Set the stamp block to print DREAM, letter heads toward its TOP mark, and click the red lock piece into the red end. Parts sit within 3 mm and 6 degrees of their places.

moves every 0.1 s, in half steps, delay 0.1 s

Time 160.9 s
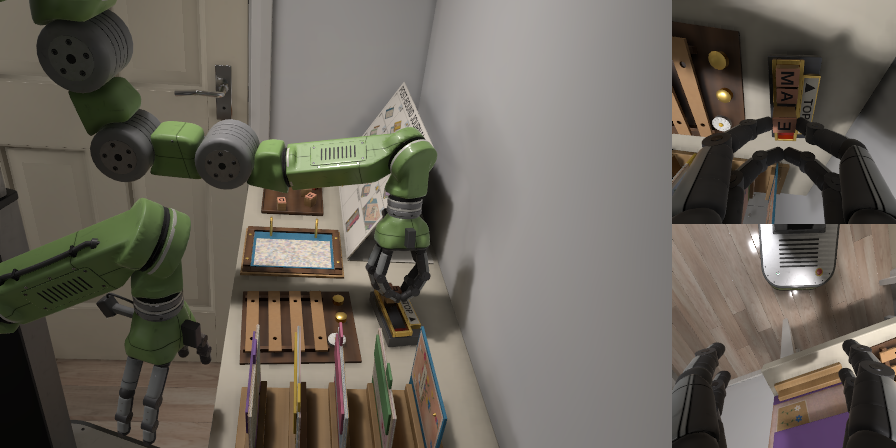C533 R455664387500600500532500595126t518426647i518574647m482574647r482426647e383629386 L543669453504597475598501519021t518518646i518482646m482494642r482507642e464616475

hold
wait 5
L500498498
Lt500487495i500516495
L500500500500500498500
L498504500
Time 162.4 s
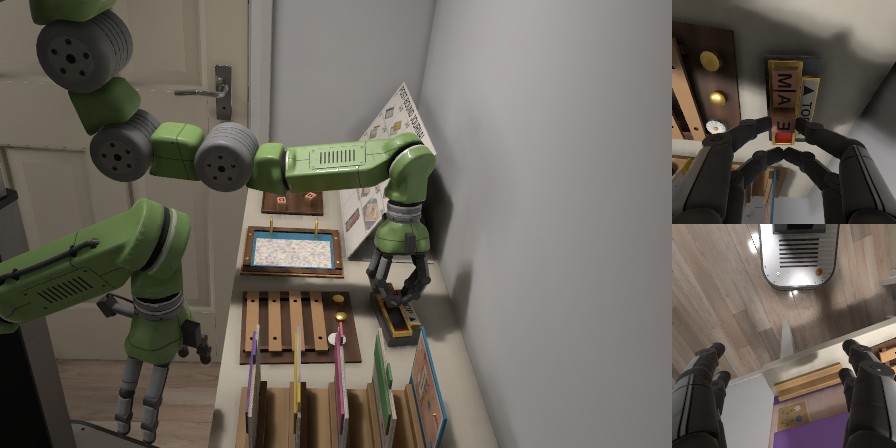C533 R455664387500600500532500595126t518426647i518574647m482574647r482426647e383629386 L543672453505597475598500519021t518518646i518481647m482494642r482507642e464618475

L498510500
L498510500
L498510500
L498510500
L498506500
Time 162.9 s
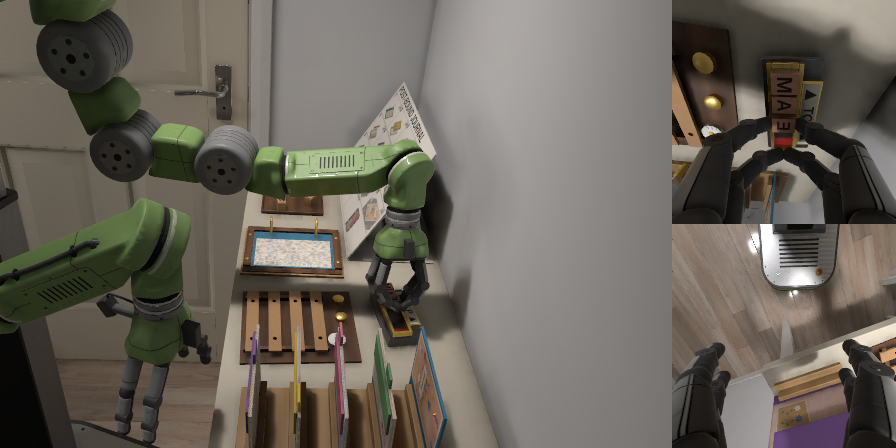C533 R455664387500600500532500595126t518426647i518574647m482574647r482426647e383629386 L543675453505597475598500519021t518518646i518481647m482494642r482507642e463619475

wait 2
Lt500493497i500511496m500502499r500498499
Lt500499500i500502500m500501500r500499500
L498496498t500501500i500499500m500499500r500501500
Lt500501500i500498500m500498500r500502500
Lt500502500i500498500m500498500r500502500
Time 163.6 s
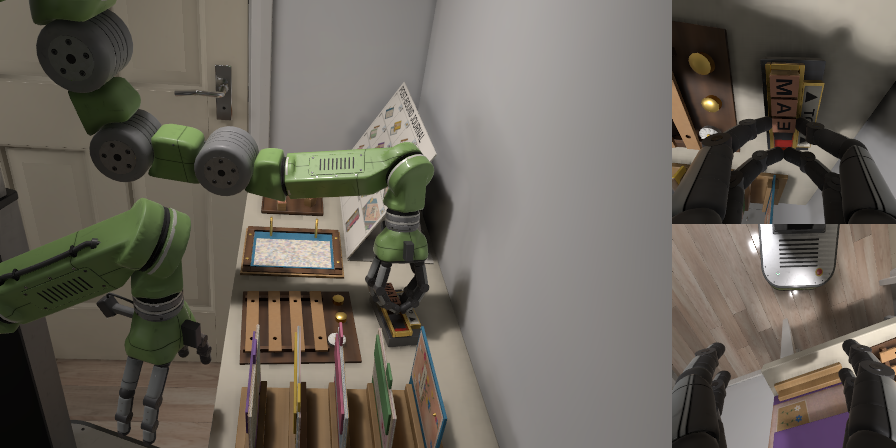C533 R455664387500600500532500595126t518426647i518574647m482574647r482426647e383629386 L543675453505597475598500519024t518519647i518479647m482493643r482507643e463619475

L498496500t500502500i500498500m500497500r500503500
L498482500t500507500i500493500m500488502r500512502
L496466502t500509500i500491500m500482503r500518503
L494446504i500493500m500483503r500517503
L487434513500496500500m500488503r500512503
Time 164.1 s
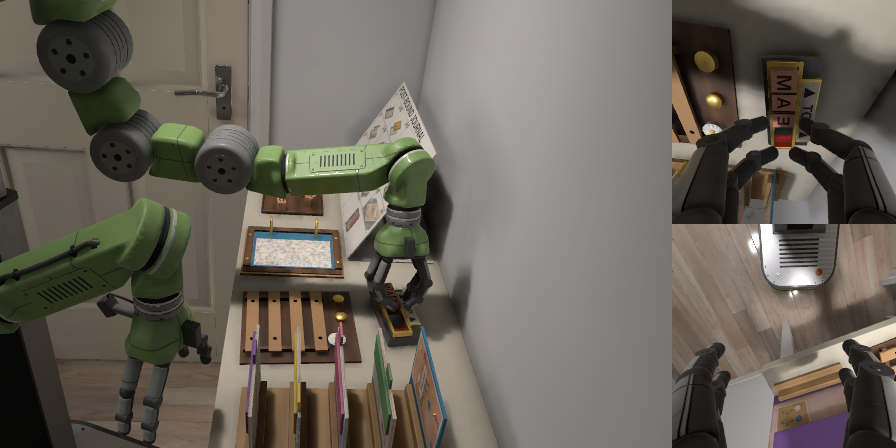C533 R455664387500600500532500595126t518426647i518574647m482574647r482426647e383629386 L543671453505597475598500519039t518527647i518472647m482480645r482520645e463617476

L468436540498490500500
L448452569496482500500m500497501r500503501
L431474592494478500500m500498500
L426490604494474498500r500501500
L424498612494472498500
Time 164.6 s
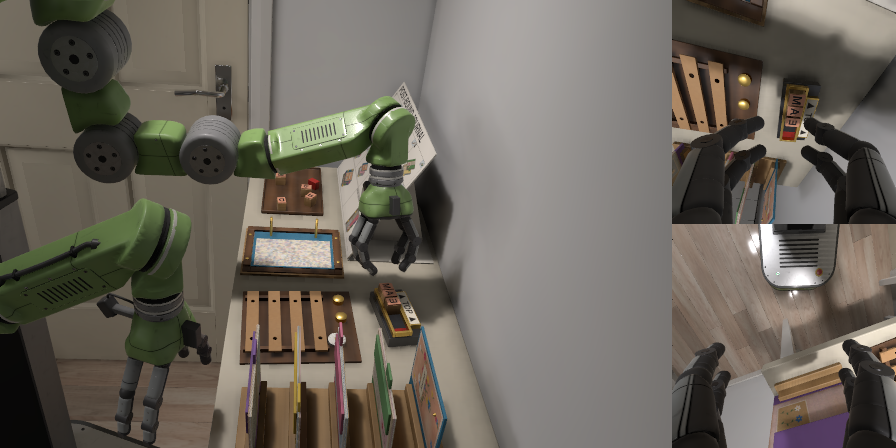C533 R455664387500600500532500595126t518426647i518574647m482574647r482426647e383629386 L535659466509596473595500530044t518530647i518470647m482471647r482529647e454617481

L428500614496472500500e434526534
Re502500500 L434500616496472500500e448530533
L440502617496472498500
L447500621496472498500
L453500625496474498500
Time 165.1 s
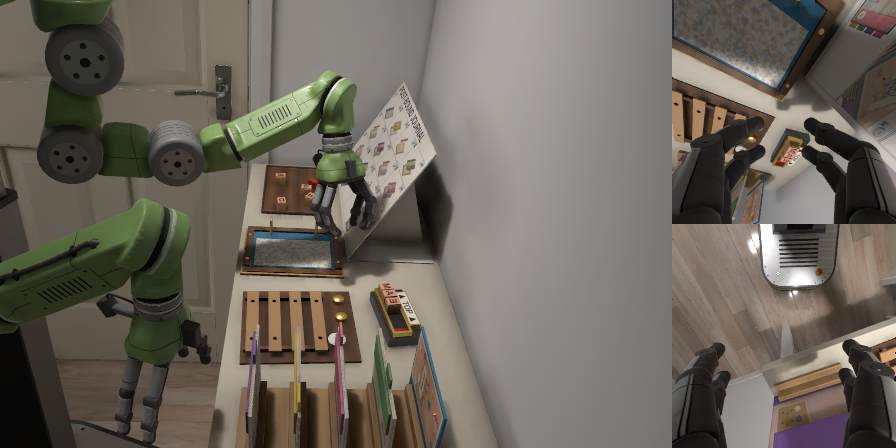C533 R455664387500600500532500595126t518426647i518574647m482574647r482426647e384629386 L517659498519594472584499555044t518530647i518470647m482470647r482529647e435625491

L459500626496474498500
L465500628496472496500
L469506630496472496500
L473516630498472496500
L479530625498472496500
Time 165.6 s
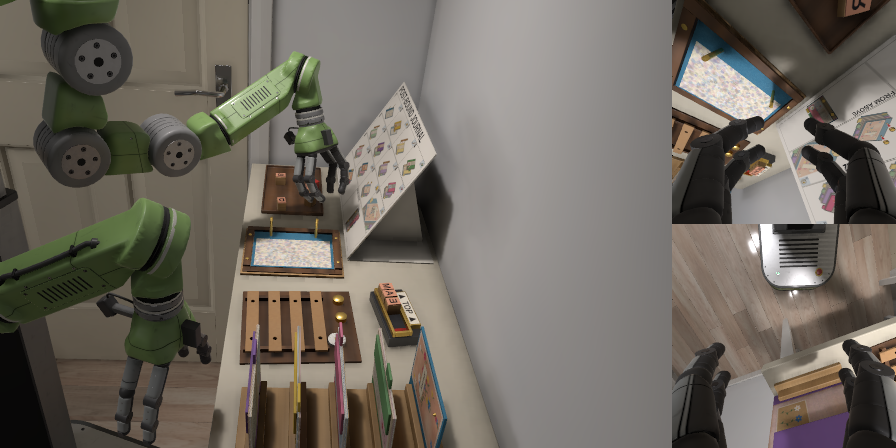C533 R455664387500600500532500595126t518426647i518574647m482574647r482426647e384629386 L509659527528592473570500572044t518530647i518470647m482470647r482529647e433625499

L484542615498474496500
L487552593500480498500
L490552569502486498500
L494542540502492498500
L497528520502494498500
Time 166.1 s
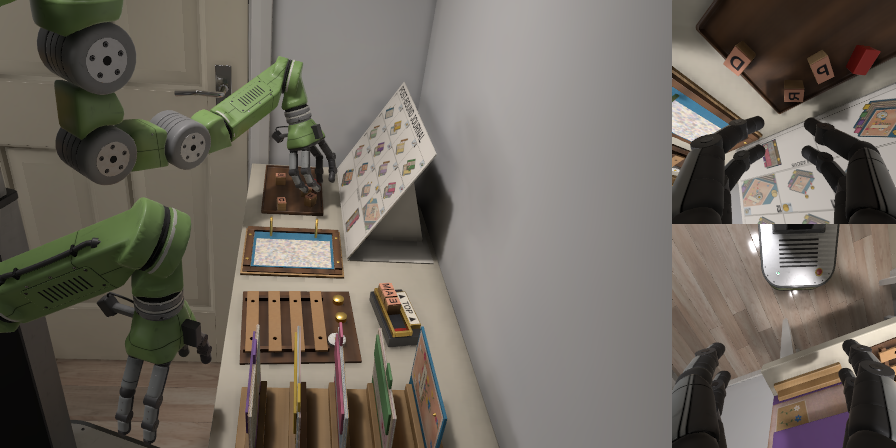C533 R455664387500600500532500595126t518426647i518574647m482574647r482426647e384629386 L505670554535591476555501584044t518530647i518470647m482470647r482529647e434628511

L498514504
hold
L498498498
hold
hold
